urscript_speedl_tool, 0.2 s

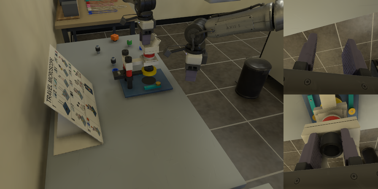R 12 437 939, -1 100 0, -27 0 96, 34. L 187 461 683, 0 100 0, 19 0 98, 44. Base. Camera 694, 0 64 77, 100 1 0

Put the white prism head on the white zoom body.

speedl(in_tool([-0.002, 0.000, 0.016, 0.00, 0.00, 0.00]), a=5) # right
rq_move(115) # right
speedl(in_tool([0.000, 0.000, 0.000, 0.00, 0.00, 0.00]), a=5) # left
rq_move(137) # left
set_base([0.000, 0.000, 0.00])
